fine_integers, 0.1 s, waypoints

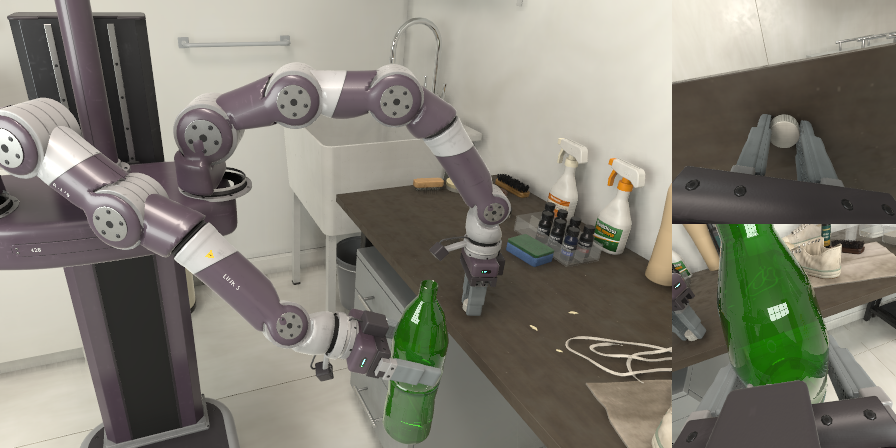R 405 447 835, 23 92 -32, 97 -24 0, 82. L 234 664 765, 0 1 -100, -94 34 0, 30. Camera 922 102 1368, -83 31 -45, 34 94 3
40539,44687,83497,-16547,-12905,-11855,8216,23399,66373,76450,-17946,25710,32,2981

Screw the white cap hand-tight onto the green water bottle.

40502,44687,83626,-16565,-12882,-11793,7294,23401,66347,76533,-17922,25667,171,0
